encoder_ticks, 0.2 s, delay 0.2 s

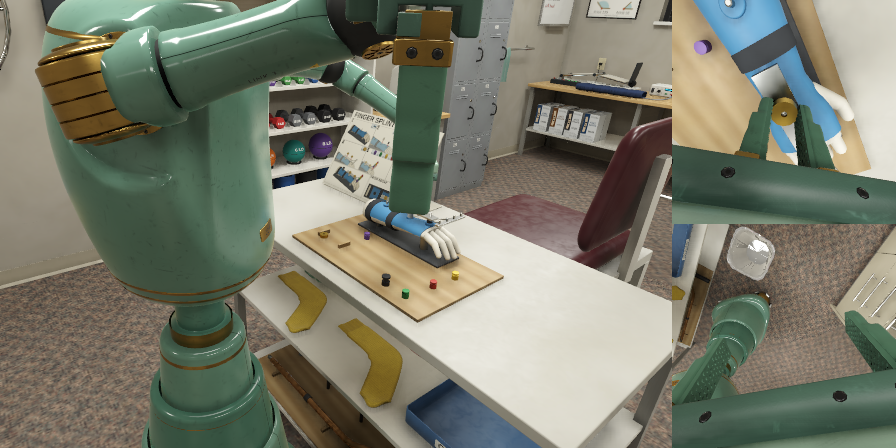R joints 109 -15 68 91 9 153 34, 397 -436 535, 0 0 -100, 0 -100 0, 110. L joints 74 73 -99 89 104 -74 137, 402 484 135, 0 1 -100, 99 14 0, 23. Torso joints 441. Base. Camera 397 -725 620, -15 89 -42, 98 18 3
3285,1872,2826,3083,2151,3786,2432,110,2887,2877,924,3057,3237,1204,3604,23,441,0,0,2048

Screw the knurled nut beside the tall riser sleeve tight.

3285,1872,2826,3083,2151,3786,2432,110,2848,2880,972,3058,3232,1192,3004,14,441,0,0,2048
